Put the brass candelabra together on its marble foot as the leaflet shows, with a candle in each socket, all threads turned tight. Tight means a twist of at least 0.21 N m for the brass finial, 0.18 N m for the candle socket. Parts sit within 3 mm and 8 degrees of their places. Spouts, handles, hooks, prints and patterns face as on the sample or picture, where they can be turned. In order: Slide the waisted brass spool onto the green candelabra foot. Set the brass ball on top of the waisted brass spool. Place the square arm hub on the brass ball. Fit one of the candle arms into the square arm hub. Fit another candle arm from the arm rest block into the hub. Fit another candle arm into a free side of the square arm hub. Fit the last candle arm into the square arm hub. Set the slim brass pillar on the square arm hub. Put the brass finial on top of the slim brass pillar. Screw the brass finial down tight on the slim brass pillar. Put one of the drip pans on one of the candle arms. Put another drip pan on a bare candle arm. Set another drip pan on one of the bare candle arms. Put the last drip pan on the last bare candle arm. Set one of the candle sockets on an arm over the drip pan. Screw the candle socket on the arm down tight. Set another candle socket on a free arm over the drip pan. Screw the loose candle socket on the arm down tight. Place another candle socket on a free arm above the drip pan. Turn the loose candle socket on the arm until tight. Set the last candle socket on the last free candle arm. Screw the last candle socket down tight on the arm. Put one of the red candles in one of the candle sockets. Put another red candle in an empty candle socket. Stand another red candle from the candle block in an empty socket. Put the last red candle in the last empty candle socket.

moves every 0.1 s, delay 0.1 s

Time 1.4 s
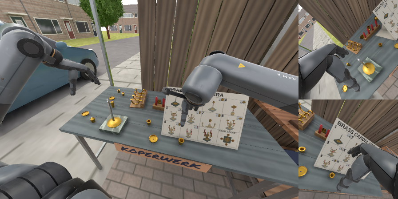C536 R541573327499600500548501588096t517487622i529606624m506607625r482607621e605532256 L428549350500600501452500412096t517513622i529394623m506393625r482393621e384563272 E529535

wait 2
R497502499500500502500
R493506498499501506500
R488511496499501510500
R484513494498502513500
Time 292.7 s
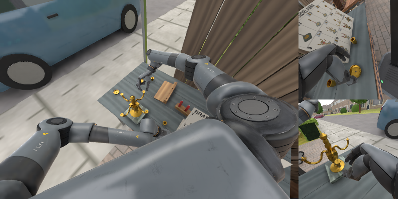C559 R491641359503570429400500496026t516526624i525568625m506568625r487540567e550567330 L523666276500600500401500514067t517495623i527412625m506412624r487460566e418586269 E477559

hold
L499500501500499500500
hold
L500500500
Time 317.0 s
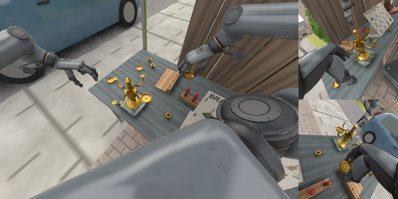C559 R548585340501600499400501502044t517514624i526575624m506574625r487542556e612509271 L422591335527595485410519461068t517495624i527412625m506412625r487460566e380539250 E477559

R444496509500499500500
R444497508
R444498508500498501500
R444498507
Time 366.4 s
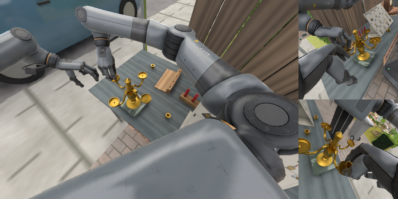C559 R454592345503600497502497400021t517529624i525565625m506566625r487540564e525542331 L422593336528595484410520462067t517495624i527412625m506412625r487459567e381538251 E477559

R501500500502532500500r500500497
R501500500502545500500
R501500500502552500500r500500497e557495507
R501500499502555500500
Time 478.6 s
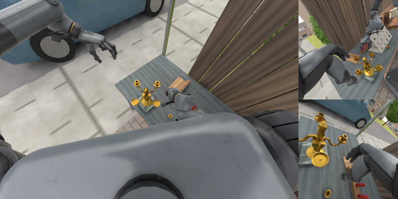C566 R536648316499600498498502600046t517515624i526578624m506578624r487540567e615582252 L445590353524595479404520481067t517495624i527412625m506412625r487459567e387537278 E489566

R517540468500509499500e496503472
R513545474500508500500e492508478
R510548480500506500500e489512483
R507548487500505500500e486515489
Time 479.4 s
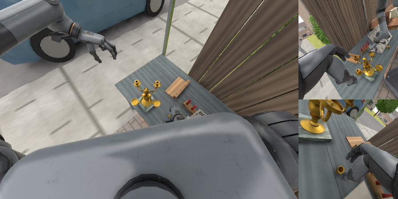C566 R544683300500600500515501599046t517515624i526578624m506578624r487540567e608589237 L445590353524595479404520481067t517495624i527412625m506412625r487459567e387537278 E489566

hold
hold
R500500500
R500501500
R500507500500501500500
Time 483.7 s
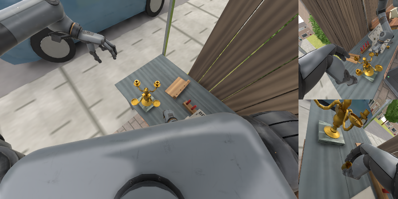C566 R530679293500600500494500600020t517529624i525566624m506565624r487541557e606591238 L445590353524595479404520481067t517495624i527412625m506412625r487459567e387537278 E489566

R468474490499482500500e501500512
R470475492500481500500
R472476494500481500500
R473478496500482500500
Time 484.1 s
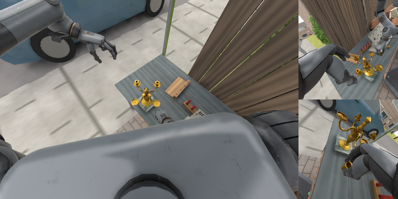C566 R516668289500600499467501594020t517529623i525566624m506565624r486543556e607592242 L445591353524595479404520481067t517495624i527412625m506412625r487459567e387537278 E489566

R474480498499482500500
R475481499499481500500
R476482500500481500500 L500500500
R477483502500482500500e496502530
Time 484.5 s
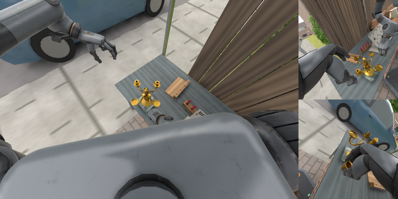C566 R505659288501600499442502582020t517529623i525566624m506565624r486543556e606594251 L445591353524595479404520481067t517495624i527412625m506412625r487459567e387537278 E489566

R479484503499482500500
R480485505499482500500
R480486505500482500500
R481486506500481500500
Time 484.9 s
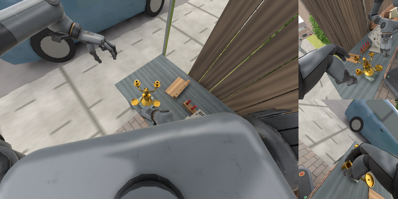C566 R496652289502600499422502563020t517529623i525566624m506565624r486543556e603594264 L445591353524595479404520481067t517495624i527412625m506412625r487459567e387537278 E489566

R482488507499481500500
R483489509499482500500
R483490510500482500500
R484490511500482500500
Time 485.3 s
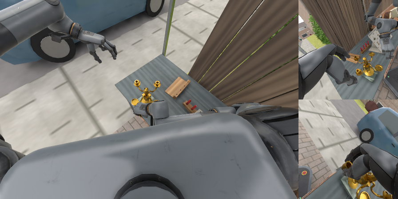C566 R488647292502600499408502539020t517529623i525566624m506565624r486543556e599592278 L445591353524595479404520481067t517495624i527412625m506412625r487459567e387537278 E489566

R485491512499482500500
R486493513499482500500e487481538
R487494514500481500500
R488495516500481500500
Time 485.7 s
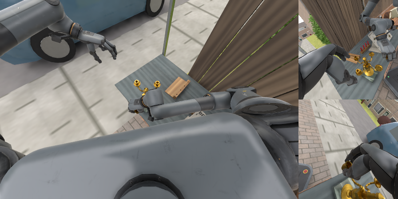C566 R481643297502600500401502512020t517529623i525566624m506565624r486543556e593586294 L445591353524595479404520481067t517495624i527412625m506412625r487459567e387537278 E489566

R488495517499482500500
R490497519499482499500
R492499522500482499500
R493501526500482500500
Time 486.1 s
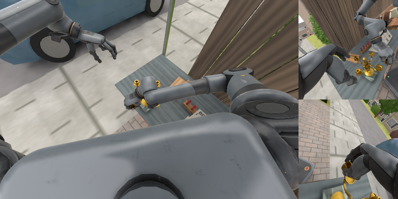C566 R476641304503600500401503484020t517529623i525566624m506565624r486543556e586576308 L445590353524595479404520481067t517495624i527412625m506412625r487459567e387537278 E489566

R497504526500486500500
R504508523500493500500
R507509516
R505504507
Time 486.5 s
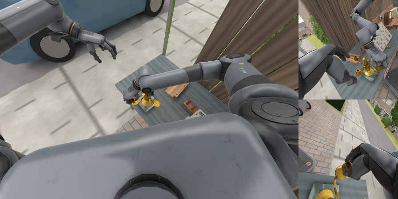C566 R475643315503600501406503465020t517529623i525566624m506565624r486543556e580568315 L445590352524595479404520481067t517495624i527412625m506412625r487459567e388537278 E489566

hold
hold
hold
R499506498500500502500
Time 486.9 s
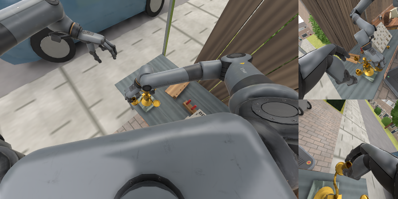C566 R476644317503600501406503465020t517529623i525566624m506565624r486543556e580568315 L445590353524595479404520481067t517495624i527412625m506412625r487459567e387537278 E489566

R499511497501500504500
R500509498
R500503499
hold
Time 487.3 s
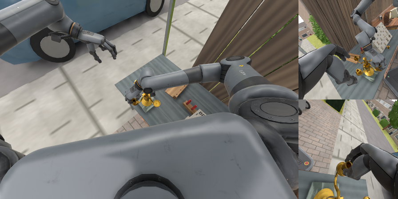C566 R476648316499600502406500465020t517529623i525566624m506565624r486543556e581571313 L445590352524595479404520481067t517495624i527412625m506412625r487459567e387537278 E489566

hold
R499502500
R499504500
R500505500
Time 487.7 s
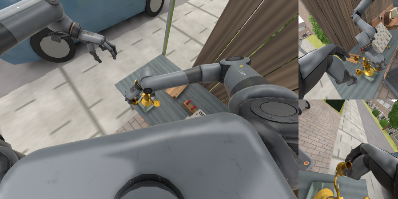C566 R475648316499600502406500465020t517529623i525566624m506565624r486543556e581571313 L445590352524595479404520481067t517495624i527412625m506412625r487459567e387537278 E489566

R500504500
R500502500
hold
hold
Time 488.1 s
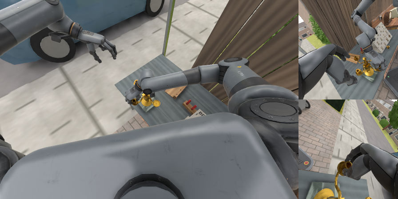C566 R475650316499600502406500465020t517529623i525566624m506565624r486543556e580572313 L445590353524595479404520481067t517495624i527412625m506412625r487459567e387537278 E489566

R500500499500517501500
R500500499500534501500
R500500497501544501500
R500500498502548501500
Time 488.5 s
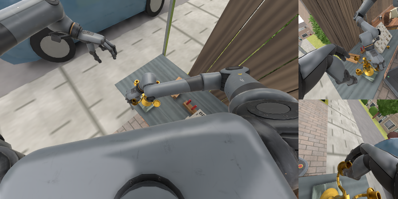C566 R475650316500600502400500496020t516529623i525566624m506565624r486543556e585577308 L445591352524595479404520481067t517495624i527412625m506412625r487459567e387537278 E489566

R499500498502552501500
R498500499502556500500
R498500500502558500500
R498499500502558501500e456536450
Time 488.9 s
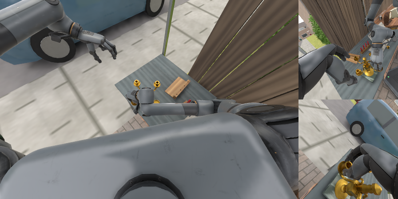C566 R475650316502600503426500567020t516529623i525566624m506565624r486543556e582600284 L445590353524595479404520481067t517495624i527412625m506412625r487459567e387537278 E489566

R499499500502554501500
R499499499502547500500
R499499499502531499500
R499499499501514499500e485503496
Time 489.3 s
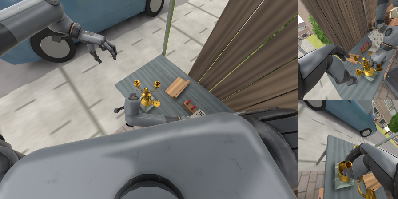C566 R475650316504600502490498599020t516529623i525566624m506565625r486543556e564612266 L445591353524595479404520481067t517495624i527412625m506412625r487459567e387537278 E489566

hold
R500499499
Rt502509498
Rt501504499i500498499m500497499
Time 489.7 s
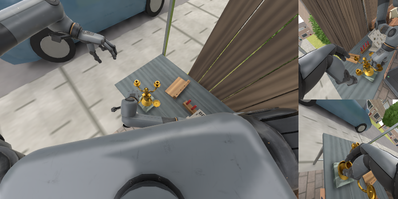C566 R475650316504600503496497600020t516529623i525566624m506565625r486543556e560612265 L445591352524595479404520481067t517495624i527412625m506412625r487459567e387537278 E489566

Rt500499500i500501500m500501500
Rt500499500i500501500
Rt500498500i500502500m500502500
Rt500498500i500502500m500502500
Rt500496500i500504500m500504500
Rt500494500i500505500m500506500r500498504
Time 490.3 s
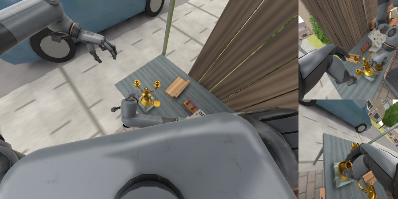C566 R475650316504600503496497600025t516526623i525568624m506568625r486543556e560612265 L445591353524595479404520481067t517495624i527412625m506412625r487459567e387537278 E489566

Rt501495500r500497506
Rr500498507
Rr500499506
Rr500500504
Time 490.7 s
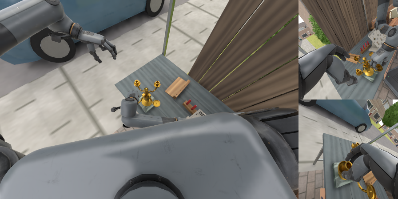C566 R475650316504600503496497600036t517521623i526573624m506574625r487540562e560612265 L445591353524595479404520481067t517495624i527412625m506412625r487459567e387537278 E489566

Rr500500503
hold
hold
hold
R500500500e496503488
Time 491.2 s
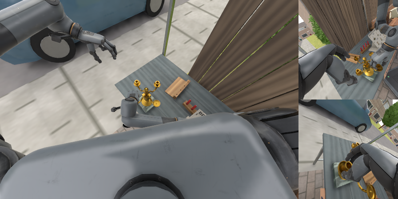C566 R475650316504600503496497600036t517521623i526573624m506574625r487540567e560612265 L445591353524595479404520481067t517495624i527412625m506412625r487459567e387537278 E489566

Re493504478
Re493503480
hold
hold
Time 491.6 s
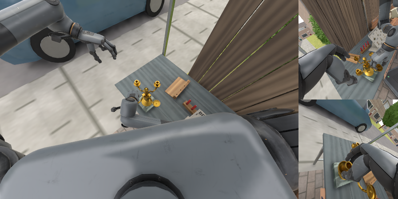C566 R475650316504600503496498600036t517521623i526573624m506574625r487540567e558614259 L445591353524595479404520481067t517495624i527412625m506412625r487459567e387537278 E489566

hold
R501501501499484500500
R501501500498467500500
R502501500497456500500
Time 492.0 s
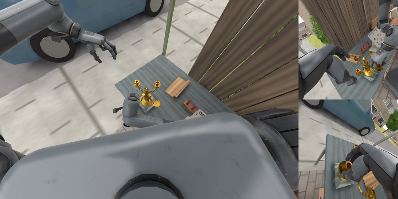C566 R475650316504600502481498598036t517521623i526573624m506574625r487540567e561613260 L445591353524595479404520481067t517495624i527412625m506412625r487459567e388537278 E489566

R503501501497450500500e546481537
R503501502497446500500
R502501502496445499500
R501500502496446499500
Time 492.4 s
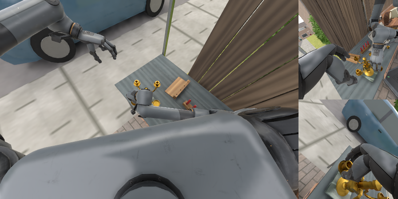C566 R475651316504600501419502559036t517521623i526573624m506574625r487540567e578606274 L445591353524595479404520481067t517495624i527412625m506412625r487459567e387537278 E489566

R501499501497446499500
R501499501498446500500
R501499502497446500500e484455554
R501499503497446499500
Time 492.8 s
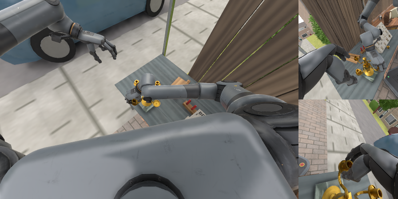C566 R476651316504600502401504483036t517521623i526573624m506574625r487540567e583588299 L445591352524595479404520481067t517495624i527412625m506412625r487459567e387537278 E489566

R500498502497446499500
R499498501497445499500
R499498500498445499500
R499498499498445498500
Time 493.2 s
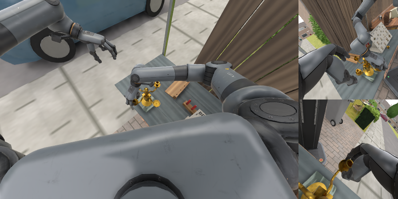C566 R476651317503600502443504418037t517521623i526573624m506574625r487540567e569577314 L445591352524595479404520481067t517495624i527412625m506412625r487459567e387537278 E489566

R499499500498447498500
R499499500498452498500
R499499500499460498500
R500499500499476499500
